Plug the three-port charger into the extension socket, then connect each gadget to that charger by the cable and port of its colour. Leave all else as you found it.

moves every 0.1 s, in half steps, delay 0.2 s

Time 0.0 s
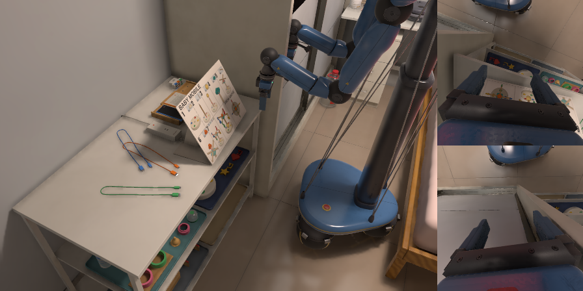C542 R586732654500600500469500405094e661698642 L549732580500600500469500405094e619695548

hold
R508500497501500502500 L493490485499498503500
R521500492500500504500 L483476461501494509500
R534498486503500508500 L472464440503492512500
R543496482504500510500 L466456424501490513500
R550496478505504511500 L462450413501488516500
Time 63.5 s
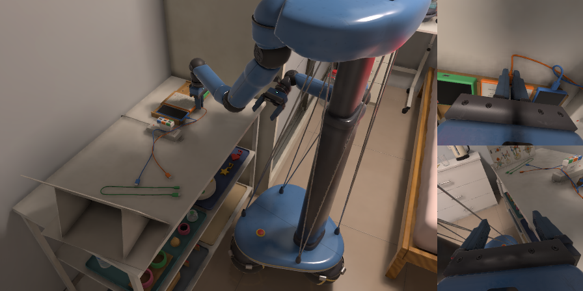C542 R546738567438541433427500568092e641705553 L472758610499600500454500411011e514701542

hold
L500500500500500500510
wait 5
L500496500
L499484498500498500500
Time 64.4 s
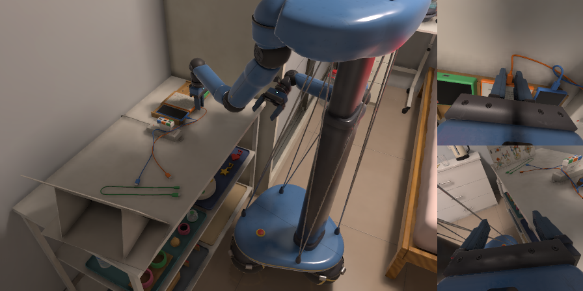C542 R546738567438541433427500568092e641705553 L472758610499600500454500411021e514701542

L497472492501494502500
L493466474500482504500
L487468454500466504500
L480476430503450508500
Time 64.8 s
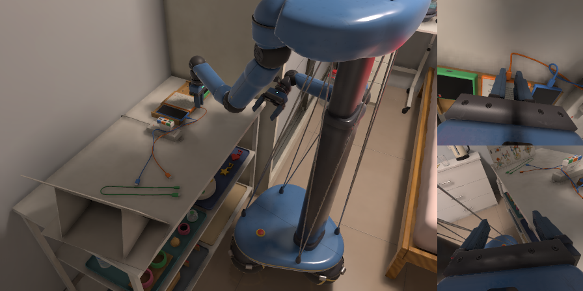C542 R546738567438541433427500568092e641705553 L471754609498600500457500410021e514702541

L476486409502440511509
L472494392500432512500
L471498386500430512500
L472502388502432511500
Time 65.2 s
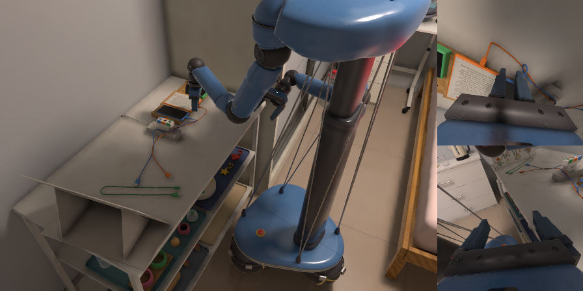C542 R546738567438541433427500568092e641705553 L467749592492600500496499400021e517707531

L474504391502434511500
L474504391500436512500
L472504392499436510500
L471504393499436510500
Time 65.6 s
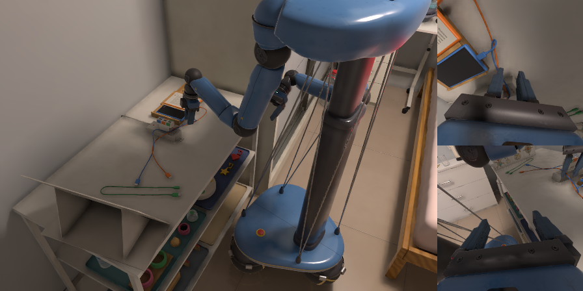C542 R546738567438541433427500568092e641705553 L461750568485599495546503411030e523713517

L466504394499434510500
L465504395498434508500
L465504395496434509500
L463504396496434509500
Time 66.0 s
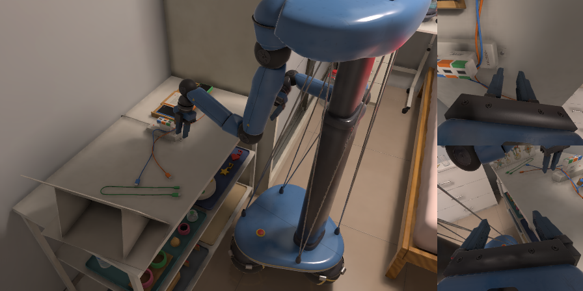C542 R546738567438541433427500568092e641705553 L454751544482598487583508444030e528715508

L463504396498432508500
L463506396498432508500
L466508396497430507500
L470512400494428499500
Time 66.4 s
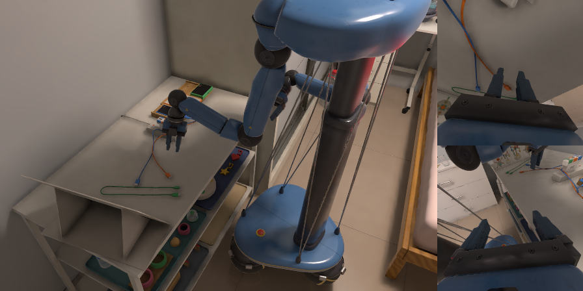C542 R546738567437541433427500568092e641705553 L446752521486596477599513492030e527715505

L477516411495432492500
L487518435495448489500
L496518460496468486500
L500514481498484489500
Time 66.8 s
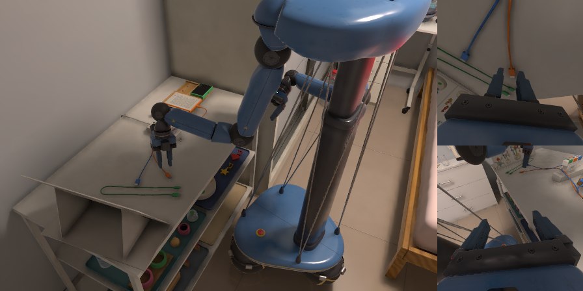C542 R545738567438541434427500569092e642705553 L441755499504596471589510545030e516713503

L501508494
L503504501499500498500
L501502502
hold
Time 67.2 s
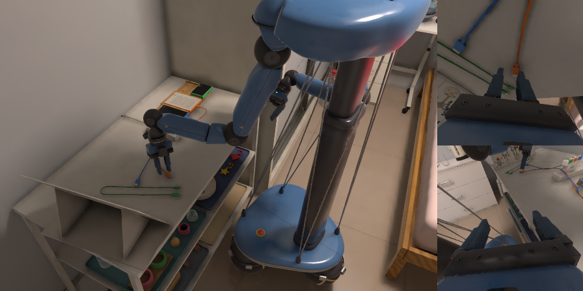C542 R546738567438541433427500568092e641705553 L441758496511595470586506551030e513712503

hold
hold
L508508505501496494500
L515518509501492487500
L511522507501494490500
